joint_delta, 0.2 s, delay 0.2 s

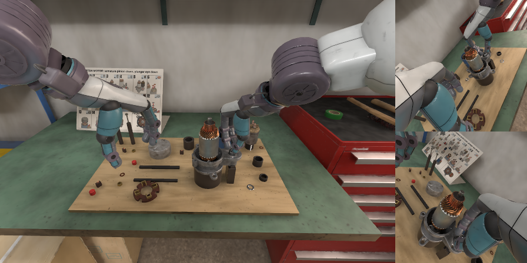R joints -8 137 48 126 79 -42 61, 660 -88 150, 2 1 -100, 90 43 2, 5, tips 22 44 153, 30 69 155, 5 70 154. L joints 125 63 -65 135 83 -79 42, 567 148 205, 0 0 -100, -85 52 0, 74, tips 21 -11 153, 30 -105 155, 5 -105 154. Torso joints 324. Base. Camera 257 2 437, 86 2 -52, 2 -100 0

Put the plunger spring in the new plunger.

R500500500500500500500502t500499500i500501500m500501500 L500500500500500500500499t500499500i500499500 B500500500
